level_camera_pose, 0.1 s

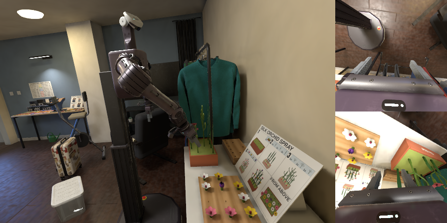R 118 413 868, 46 87 20, -40 0 91, 58. L -203 404 1444, 0 100 0, 4 0 100, 110. Base. Camera 614, -2 24 97, 99 10 0
R530603467546587520460500591058 L449601611500600500504500600110 B500500500

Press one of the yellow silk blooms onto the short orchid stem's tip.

R532611460550585513474500597058
